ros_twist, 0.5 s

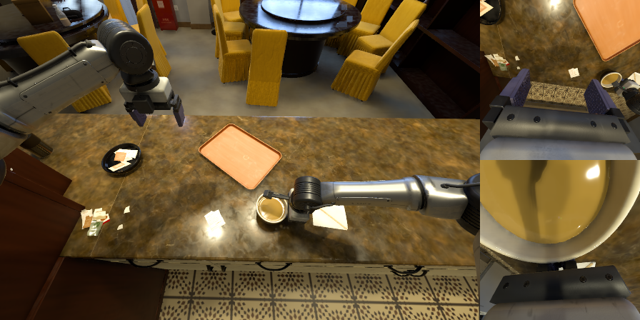R 428 -182 25, 0 0 -100, 99 -13 0, 9. L 584 213 323, 0 0 -100, 0 -100 0, 94. Base. Camera 231 1 648, 56 0 -83, 1 -100 0

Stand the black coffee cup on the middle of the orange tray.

right_twist: {linear: {x: 0.000, y: 0.001, z: 0.023}, angular: {x: 0.00, y: 0.00, z: 0.00}}
right_gripper: {position: 0.000}
left_twist: {linear: {x: 0.000, y: 0.000, z: 0.000}, angular: {x: 0.00, y: 0.00, z: 0.00}}
left_gripper: {position: 0.094}
cmd_vel: {linear: {x: 0.000, y: 0.000}, angular: {z: 0.000}}
